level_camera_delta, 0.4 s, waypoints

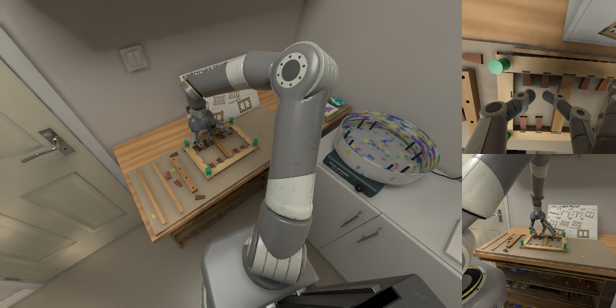R -122 623 578, 2 100 1, 78 -2 63, 12, tips 0 -19 175, 30 125 157, 0 16 178, -30 124 157. Camera 691, 0 78 63, 100 0 0

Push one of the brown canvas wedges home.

R500503497500500501501t500499500i500500500m500500500r500500500
